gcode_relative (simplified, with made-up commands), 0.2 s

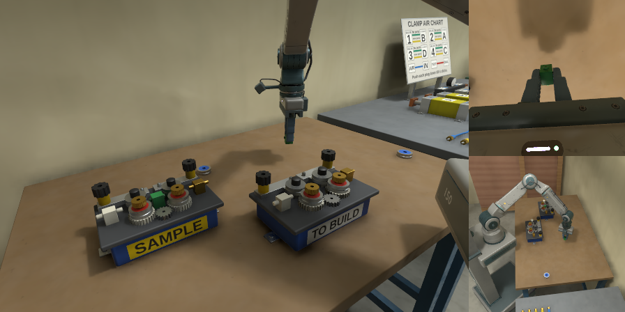R 487 -342 75, 1 0 -100, 37 -93 1, 18. Base. Camera 345 397 359, 36 -83 -42, -92 -38 -5

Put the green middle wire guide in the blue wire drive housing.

G91 G1 X-16.7 Y40.9 Z10.4 A0.2 B0.1 C4.4 S0.0
